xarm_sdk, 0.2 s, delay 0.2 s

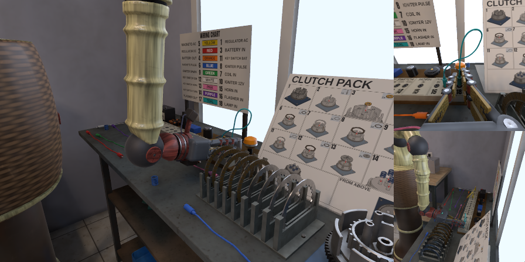R 585 -251 71, 97 3 -23, 3 -100 0, 11. Camera 104 -704 330, 59 74 -31, 77 -63 -3
arm.set_servo_cartesian([584.5, -250.8, 71.5, 179.2, -76.4, 2.5])
arm.set_gripper_position(70)

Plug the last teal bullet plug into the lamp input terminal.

arm.set_servo_cartesian([580.4, -247.8, 55.8, 179.8, -75.9, 2.0])
arm.set_gripper_position(2)
